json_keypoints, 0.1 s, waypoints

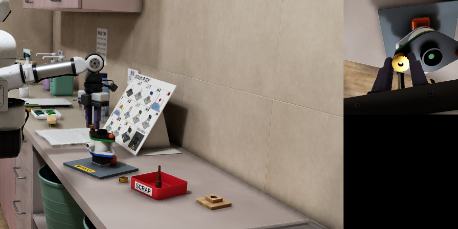R 621 266 1061, 1 0 -100, 39 -92 0, 27. Base. Camera -60 -1390 1434, 51 84 -18, 86 -51 6
{"arm": {"points": [619.6, 266.1, 1180.9, 611.6, 287.7, 1060.7, 630.1, 244.2, 1061.0]}, "base": [0.0, 0.0, 0.000]}

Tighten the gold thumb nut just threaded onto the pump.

{"arm": {"points": [619.2, 265.9, 1181.4, 624.3, 274.7, 1061.4, 614.9, 257.1, 1061.4]}}
